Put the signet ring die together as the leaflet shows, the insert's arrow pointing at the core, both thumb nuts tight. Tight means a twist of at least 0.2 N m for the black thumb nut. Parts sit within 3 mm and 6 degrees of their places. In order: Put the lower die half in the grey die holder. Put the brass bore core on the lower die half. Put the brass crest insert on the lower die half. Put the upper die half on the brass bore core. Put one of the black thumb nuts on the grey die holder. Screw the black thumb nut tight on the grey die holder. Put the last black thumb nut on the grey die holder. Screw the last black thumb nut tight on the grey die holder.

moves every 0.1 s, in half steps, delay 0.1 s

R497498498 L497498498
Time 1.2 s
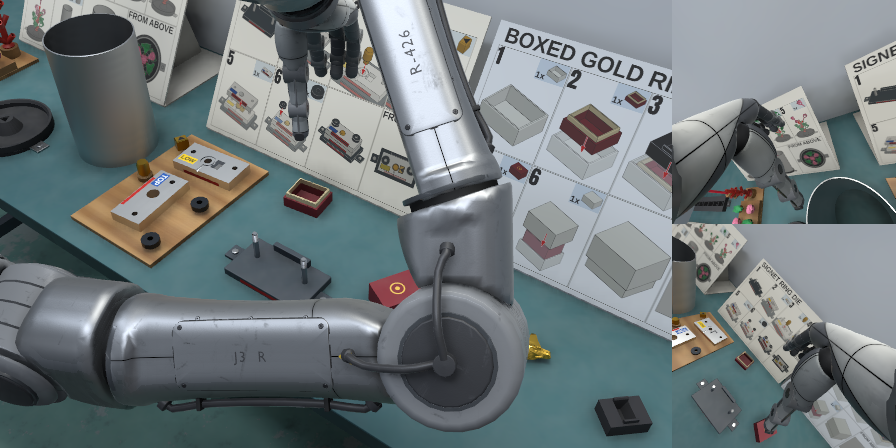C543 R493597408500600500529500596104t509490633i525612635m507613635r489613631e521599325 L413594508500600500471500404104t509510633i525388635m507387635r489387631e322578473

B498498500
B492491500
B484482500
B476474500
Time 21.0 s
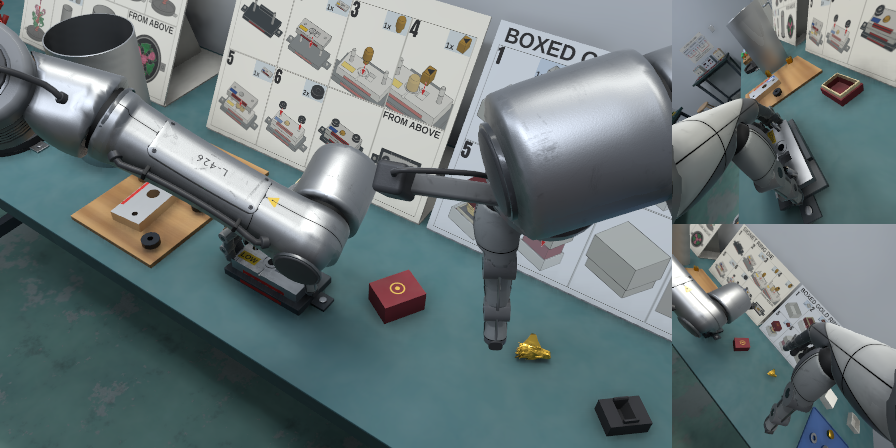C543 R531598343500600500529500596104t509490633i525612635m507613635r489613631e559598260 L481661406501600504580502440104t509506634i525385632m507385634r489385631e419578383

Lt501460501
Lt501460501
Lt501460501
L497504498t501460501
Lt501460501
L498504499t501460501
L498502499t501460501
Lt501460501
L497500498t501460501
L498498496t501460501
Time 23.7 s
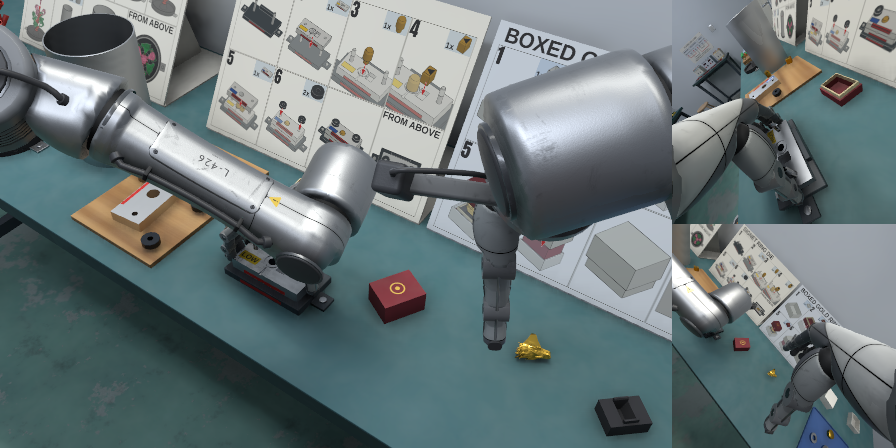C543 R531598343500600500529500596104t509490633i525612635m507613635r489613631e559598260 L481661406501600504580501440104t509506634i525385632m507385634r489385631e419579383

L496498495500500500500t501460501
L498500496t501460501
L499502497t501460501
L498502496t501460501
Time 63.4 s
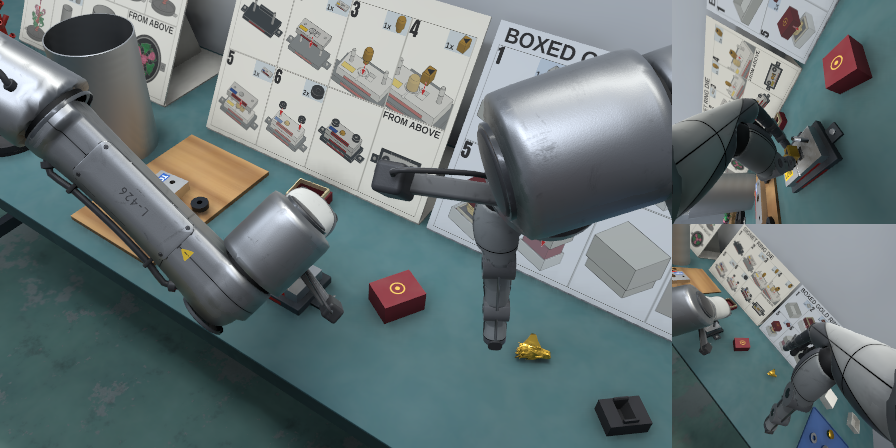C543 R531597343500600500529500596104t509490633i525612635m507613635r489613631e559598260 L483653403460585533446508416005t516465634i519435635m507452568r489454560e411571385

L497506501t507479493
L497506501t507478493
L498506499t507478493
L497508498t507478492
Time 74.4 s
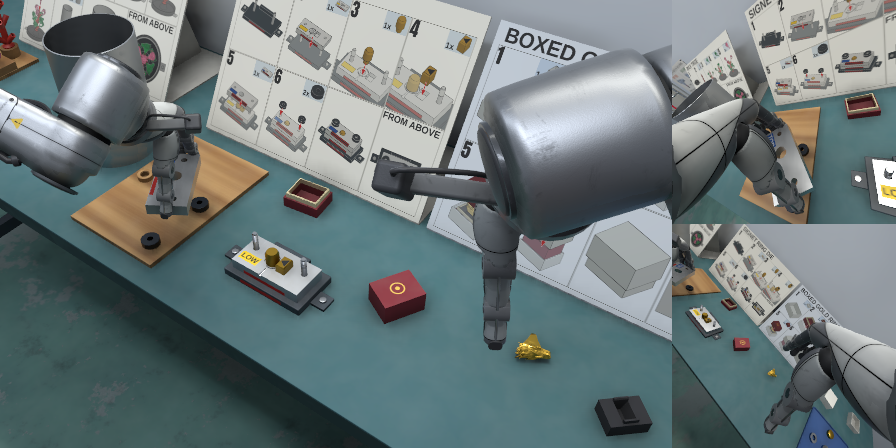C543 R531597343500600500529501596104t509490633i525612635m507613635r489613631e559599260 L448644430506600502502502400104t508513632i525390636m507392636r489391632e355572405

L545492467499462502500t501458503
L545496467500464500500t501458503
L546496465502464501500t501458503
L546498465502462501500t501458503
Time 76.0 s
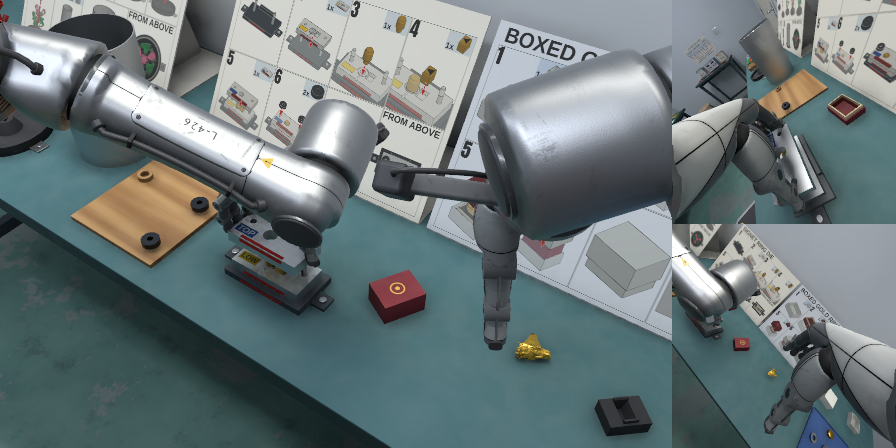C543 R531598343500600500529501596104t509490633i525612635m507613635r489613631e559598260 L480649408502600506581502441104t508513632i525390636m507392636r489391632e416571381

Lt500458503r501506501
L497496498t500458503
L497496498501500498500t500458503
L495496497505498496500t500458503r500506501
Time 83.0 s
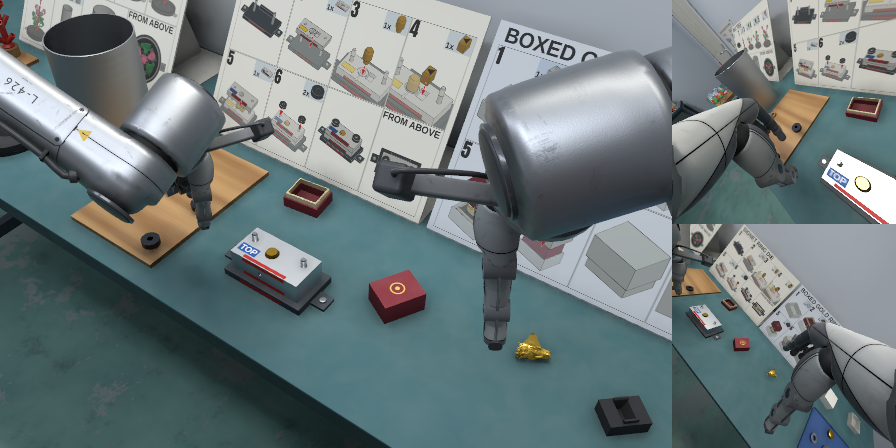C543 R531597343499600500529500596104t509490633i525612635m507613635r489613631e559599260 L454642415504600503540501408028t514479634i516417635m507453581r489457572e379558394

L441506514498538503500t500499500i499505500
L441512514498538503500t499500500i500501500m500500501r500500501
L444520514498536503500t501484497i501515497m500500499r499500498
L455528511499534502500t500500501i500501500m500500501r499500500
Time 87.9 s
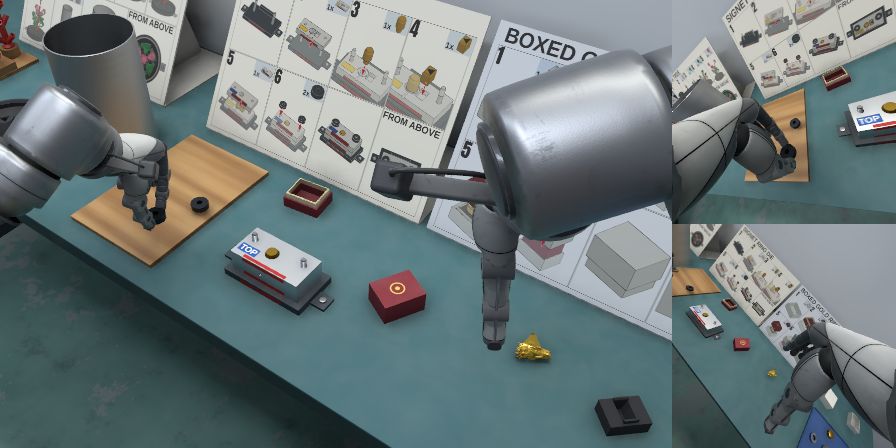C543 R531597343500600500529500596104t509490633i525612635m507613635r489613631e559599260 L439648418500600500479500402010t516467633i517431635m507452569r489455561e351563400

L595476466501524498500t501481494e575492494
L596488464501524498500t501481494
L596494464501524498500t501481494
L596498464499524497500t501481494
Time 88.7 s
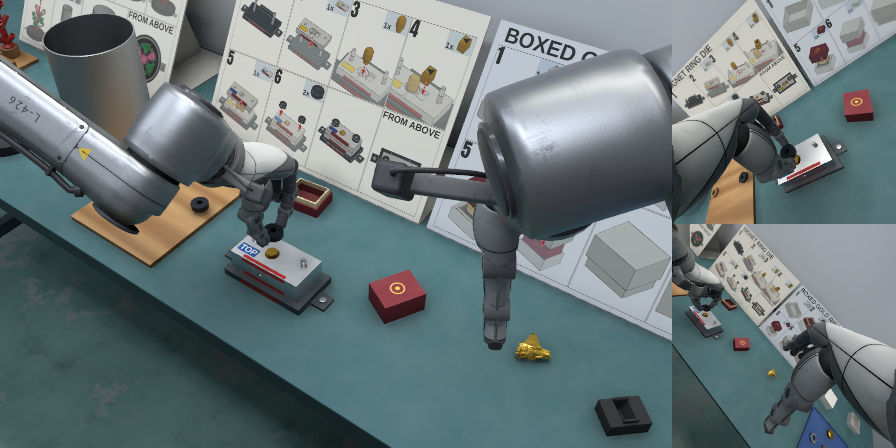C543 R531597343500600500529500596104t509490633i525612635m507613635r489613631e559599260 L482643403499600499446499416010t516467633i517431635m507452568r489453560e381563397

L535524487501510498500t501481494
L513522494t501481494
L502512497499502497500t501481494
L498502499t501481494
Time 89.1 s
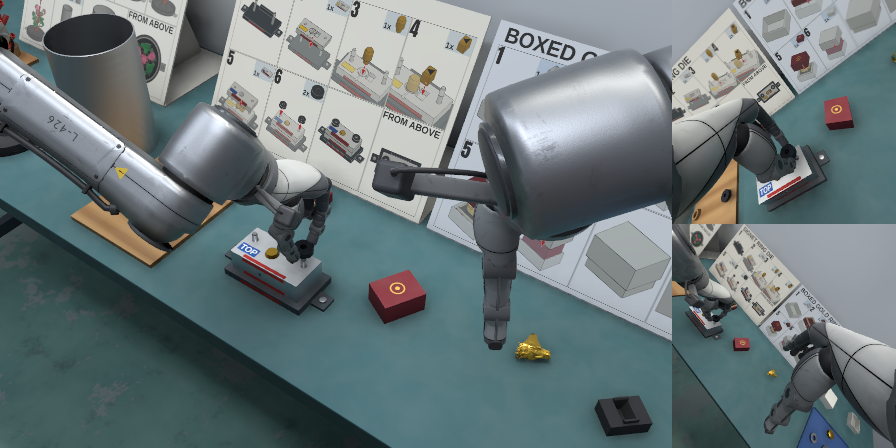C543 R531597343500600500529501596104t509490633i525612635m507613635r489613631e559599260 L489647401499600500441499419010t516467633i517431635m507452568r489453560e389568396

Lt501481494
L498498499501500498500t501481494
Lt501481494
Lt501481494
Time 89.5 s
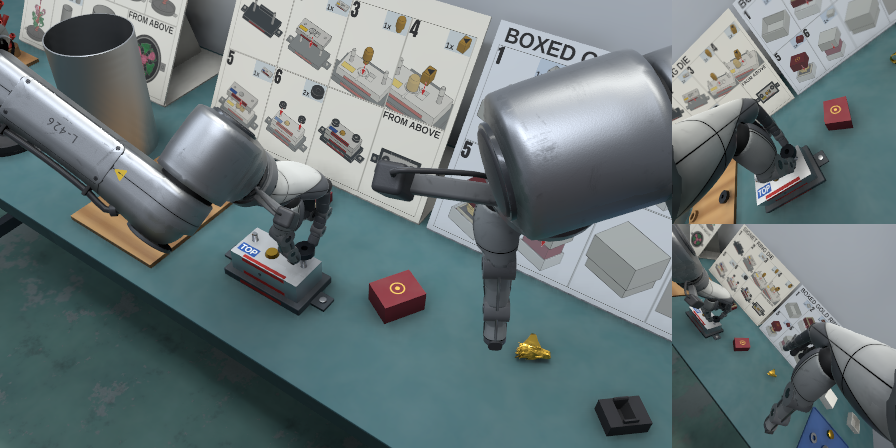C543 R531597343500600500529500596104t509490633i525612635m507613635r489613631e559599260 L489648401500600500440500420010t516467633i517431635m507452568r489453560e389568397

L496500500t501481494
L494502501t501481494
L496504500502498501500t501481494
L497506498t501481494
L497508498t501481494
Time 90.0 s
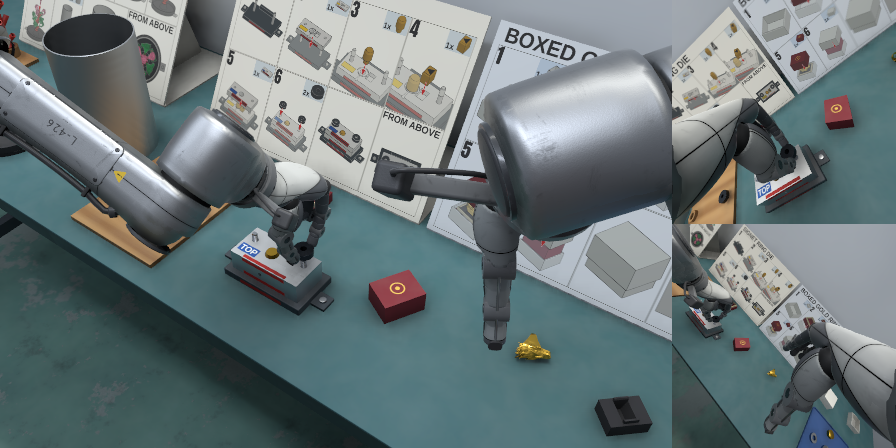C543 R531597343500600500529500596104t509490633i525612635m507613635r489613631e559599260 L489648401500600500441500419010t516467633i517431635m507452568r489453560e389569397

L497508498t502481494
L498506499t502481494
L498506499t502481494
L498506499t502481494
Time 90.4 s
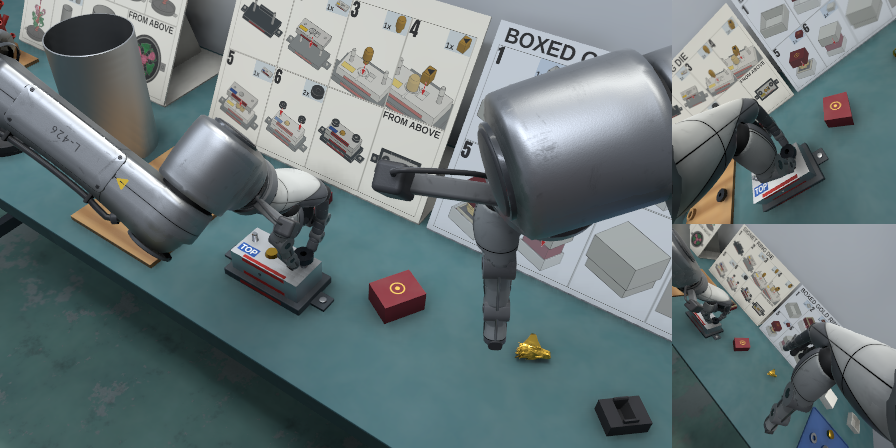C543 R531597343500600500529500596104t509490633i525612635m507613635r489613631e559599260 L489650401500600500441500419010t516467633i517431635m507452568r489453560e390570397

Lt502481494
Lt502481494
Lt502481494
Lt502481494
Lt501490497i501509497
Lt500499500i500501500
Lt500501500i500499500
hold
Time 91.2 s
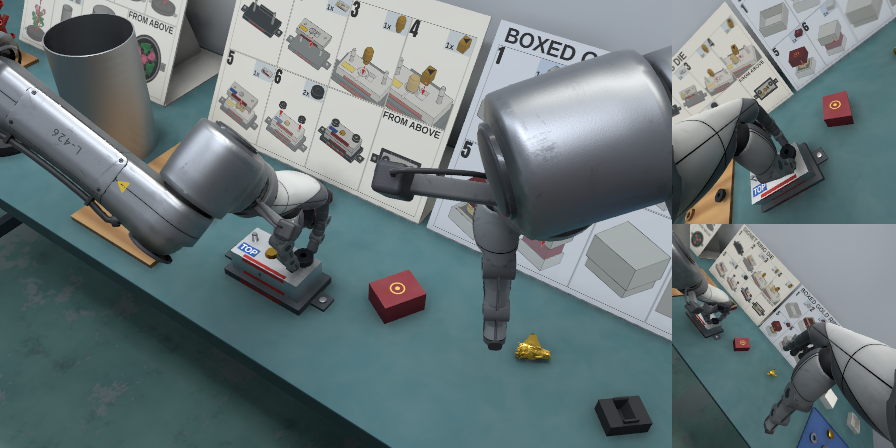C543 R531598343500600500529500596104t509490633i525612635m507613635r489613631e559599260 L489651401500600500441500419012t515469634i517430635m507452568r489453560e390570398

Lt500501500i500499500
Li500499500
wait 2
L482498510
L469498516498500499500
L461498498t500501500m500500501
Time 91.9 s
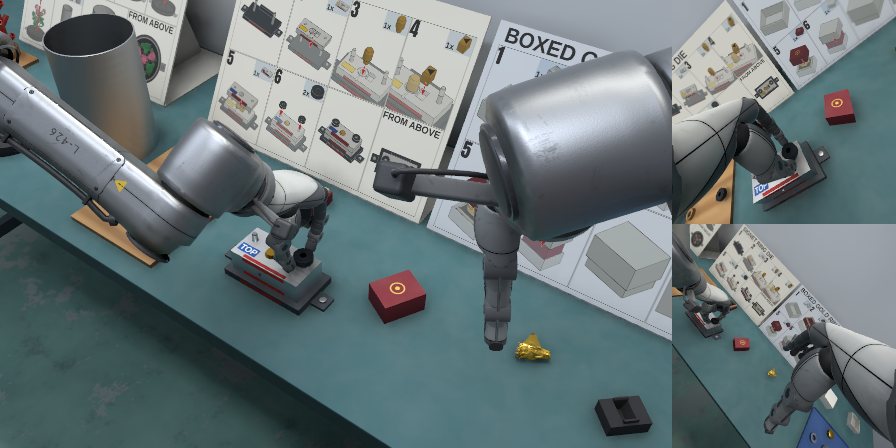C543 R532598343500600500529500596104t509490633i525612635m507613635r489613631e559599260 L487651402500600500441500419014t515470634i517428635m507452568r489453560e389571398

L468498475t500502500i500499500m500501506r500502505e486488500
L492496471i500498500r500503507
L515498481m499500507r500503507
L528500482m500500502r500501505
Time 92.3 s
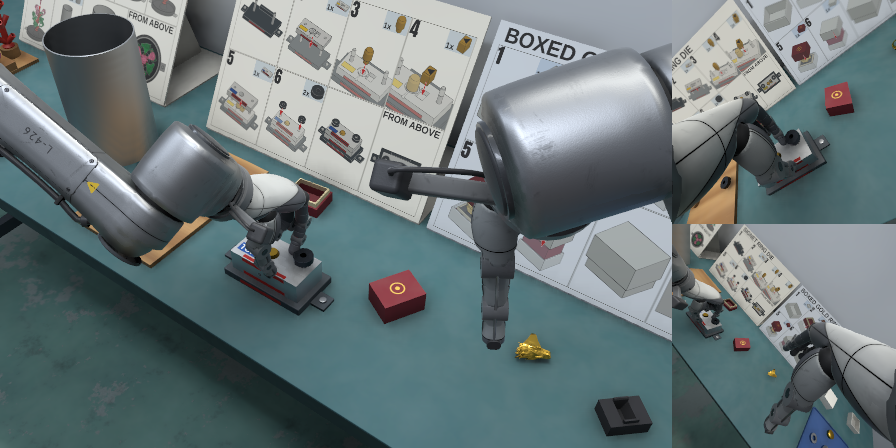C543 R531597343500600500529500596104t509490633i525612635m507613635r489613631e559599260 L483651399500600500441500419017t515472634i516425635m507453573r489456566e385569399

L532498476i501503500m500500502
L528498468i502508499m500500502
L522498474i503513499
L530498512i502515498m500500502
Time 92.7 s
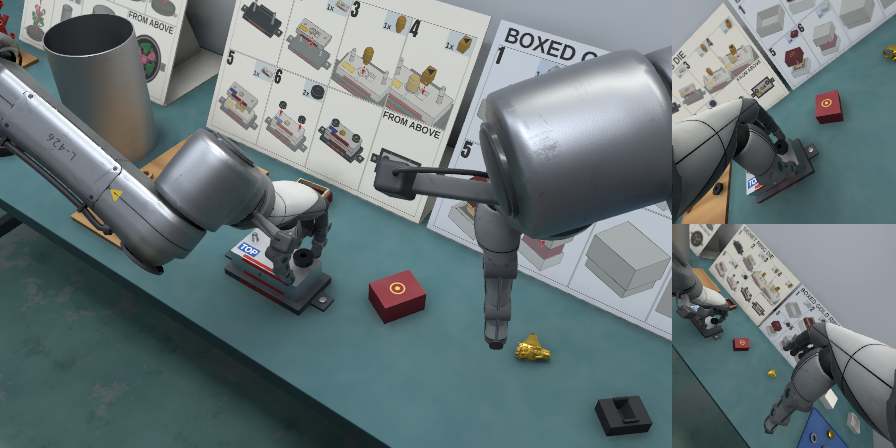C543 R532598343499600500529501596104t509490633i525612635m507613635r489613631e559599260 L489651396500600500441500419021t515472634i516418636m507453577r489456569e391569397

L540498552i501512498e527520498
L521498549i500501500m500500501
L491498525i499496501m500500502r500500501
L469498518
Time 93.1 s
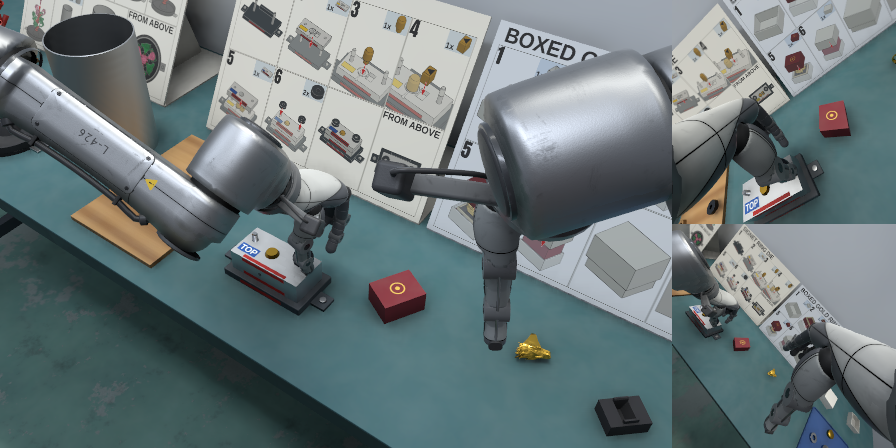C543 R532598343500600500529501596104t509490633i525612635m507613635r489613631e559598260 L495651402500600499441499419019t514477634i517430635m507453578r489456569e395572396

L464500527t501494500
L470500533t502490499
L478500524t502488499
L466498483t502488498
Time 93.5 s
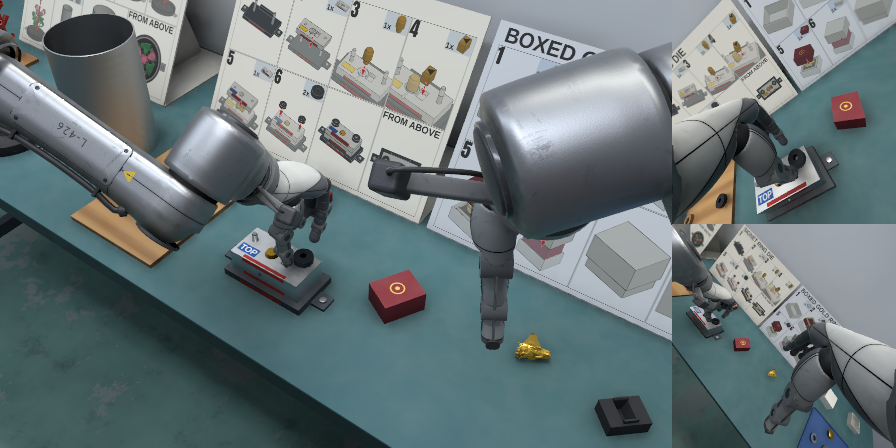C543 R531597343500600500529501596104t509490633i525612635m507613635r489613631e559598260 L489652407500600499441500419021t514477635i516427635m507453580r489456570e389572399

L456496443t501492499e476478497
L472494447t500501500
L504496472t499504501r500500501
L525500483t499505501
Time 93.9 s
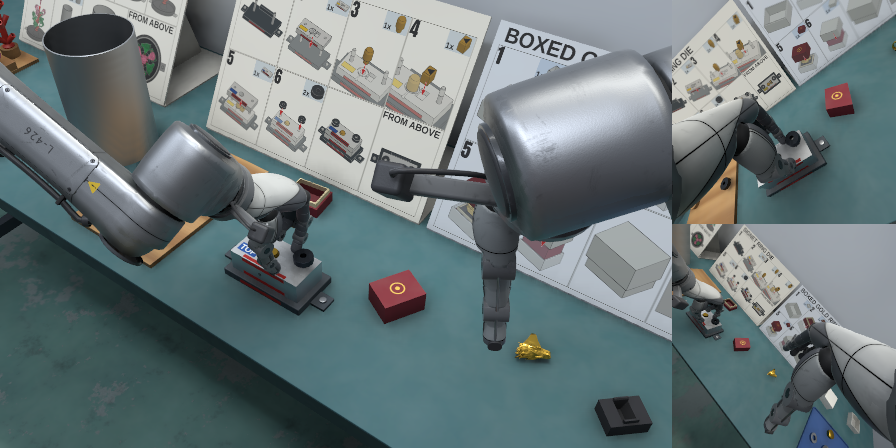C543 R531597342500600500529500596104t509490633i525612635m507613635r489613631e559599260 L483651399501600500441501419015t515469634i515422636m507453580r489456570e385569399

L532500476
L528498468i502509499
L521498471i503513499
L530498512i502515498
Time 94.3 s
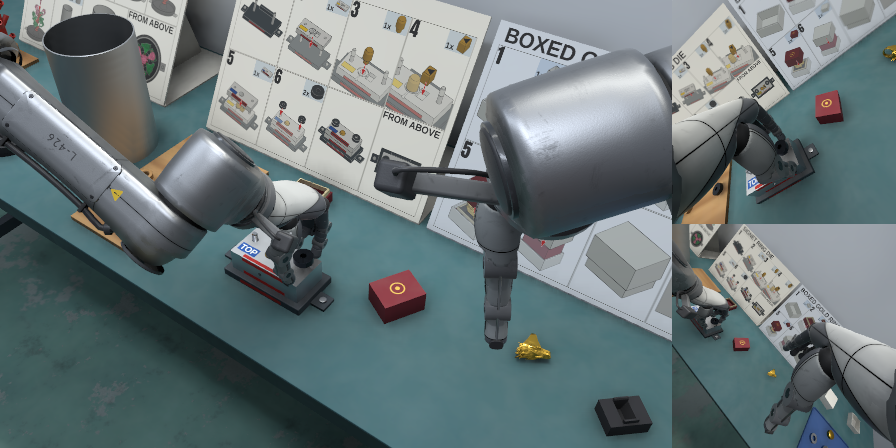C543 R532598343500600500529501596104t509490633i525612635m507613635r489613631e559599260 L489651397500600500441500419021t515472634i515417636m507453580r489456571e391569397

L540498552i501512498e527520498
L520500551i499500500
L491500525i499496501
L469498518i499495501
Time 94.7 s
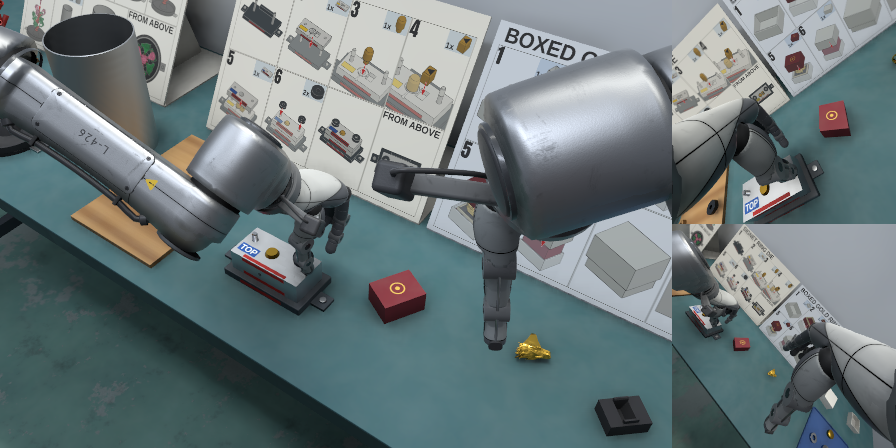C543 R532598343500600500529501596104t509490633i525612635m507613635r489613631e559598260 L495651402500600499441499419019t514477635i517430635m507453580r489456571e395572396

L464498527t501494499
L470500533t502490498i500498500
L476500523t502487498
L466498483t502488498
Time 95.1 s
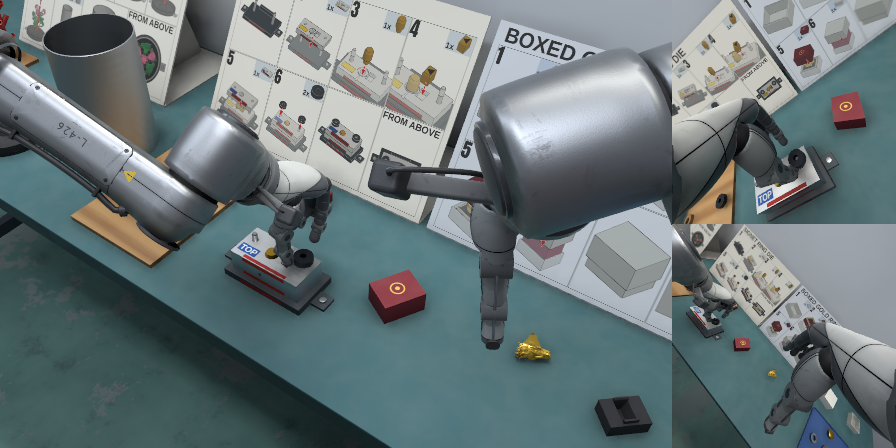C543 R531597343500600500529501596104t509490633i525612635m507613635r489613631e559598260 L489652407500600499441500419021t514477634i516426636m507453580r489456571e389572399

L456496443t502492499e476478497
L472496447t500501500
L503496473t499504501
L525500483t499505501
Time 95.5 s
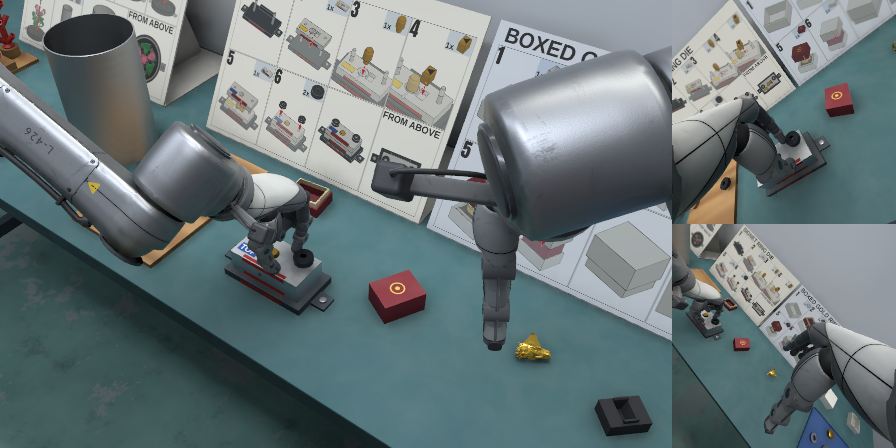C543 R531597342500600500529500596104t509490633i525612635m507613635r489613631e559599260 L483651400501600500441501419014t516468633i516423636m507453580r489456571e385569399

L532500476i501506499
L528498468i502509499
L520498472i503513498
L530498512i503515498
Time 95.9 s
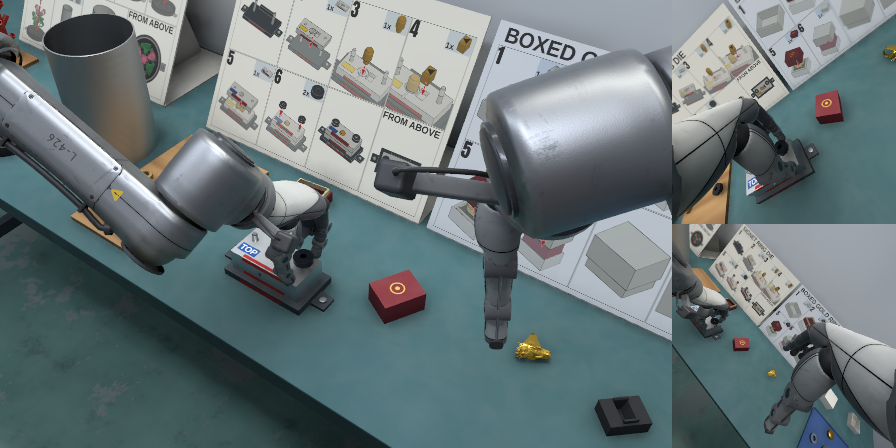C543 R532598343499600500529501596104t509490633i525612635m507613635r489613631e559599260 L489651396500600500441500419021t515472634i515418636m507453580r489456571e391569397

L540498552i501512498e527520498
L520498551i499501500
L491500525i499496501
L469498518i499495501
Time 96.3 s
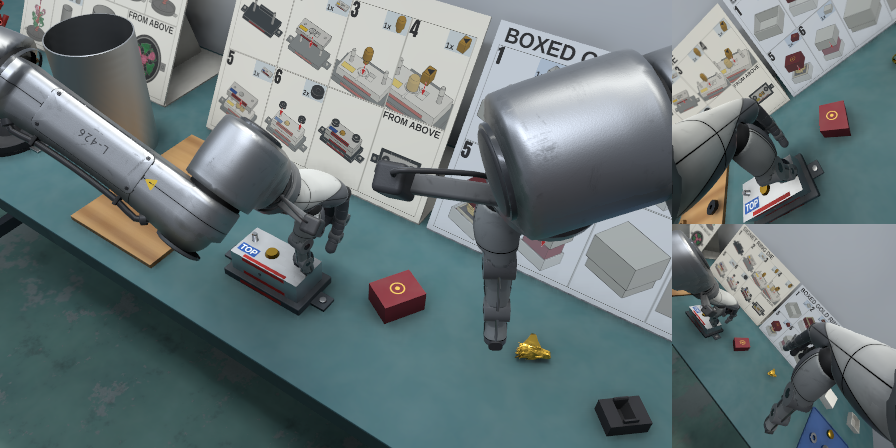C543 R532598343500600500529501596104t509490633i525612635m507613635r489613631e559598260 L495651402500600499441499419019t514477635i517431634m507453580r489456571e395572396

L463498524t501493500
L473498523t502490499
Lt502488498i500499500
Lt502488498
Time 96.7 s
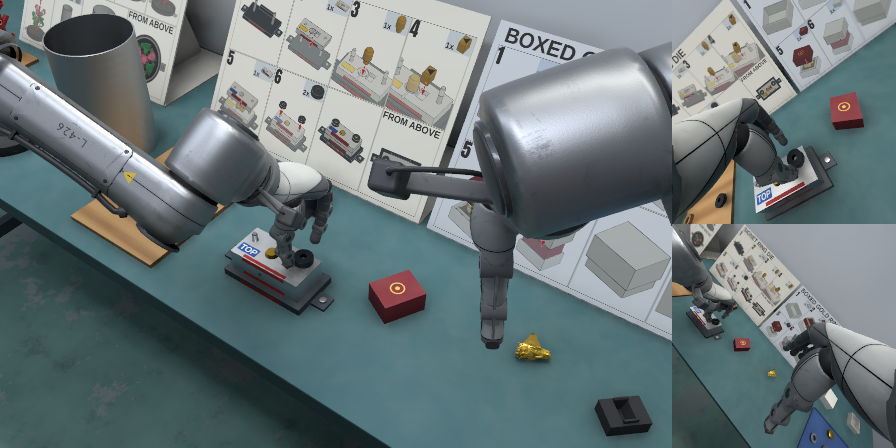C543 R531597343500600500529500596104t509490633i525612635m507613635r489613631e559598260 L489651405500600499441500419023t514479635i516427635m507453580r489456571e389572399

Lt502488498
L500498500t502487498
L496498509t503486498
L489496514
